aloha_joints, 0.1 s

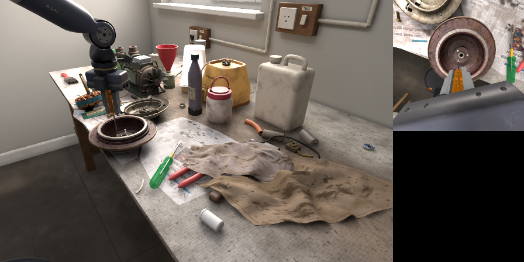R joints -4 46 80 0 54 143, 555 32 132, 0 0 -100, 65 -76 0, 19. Torso joints 505. Base. Camera 356 -702 461, 50 71 -49, 82 -57 0
[-0.063, 0.795, 1.398, 0.001, 0.946, 2.492, 0.17, 0.505, 0.000, 0.000, 0.000]

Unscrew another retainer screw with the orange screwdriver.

[-0.063, 0.798, 1.399, 0.000, 0.943, 2.881, 0.00, 0.505, 0.000, 0.000, 0.000]
